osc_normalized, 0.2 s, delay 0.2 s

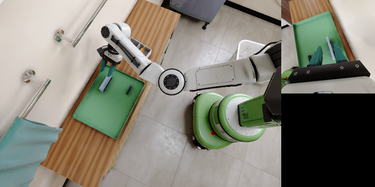R 974 -42 148, 31 56 -77, 88 -48 0, 39. Base. Camera 800 310 937, -2 -31 -95, -99 -10 6

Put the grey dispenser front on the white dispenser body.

[0.024, 0.027, -0.127, -0.004, 0.002, 0.051, 0.17, 0.000, 0.000, 0.000]
